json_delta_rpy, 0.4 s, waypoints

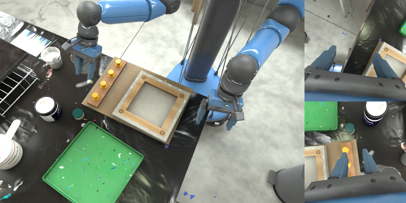R 427 -579 144, 41 -18 -89, -32 -95 4, 39. L 580 -104 161, 32 -7 -95, -9 -100 4, 94. Camera 867 -315 836, -45 0 -89, -9 99 4

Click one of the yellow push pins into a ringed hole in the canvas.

{"right": {"position": {"x": 34.5, "y": 30.5, "z": -65.3}, "rotation": {"roll": 1.1, "pitch": -4.7, "yaw": 0.5}}, "left": {"position": {"x": 0.3, "y": -0.3, "z": 0.1}, "rotation": {"roll": -0.1, "pitch": 0.0, "yaw": 0.1}}}
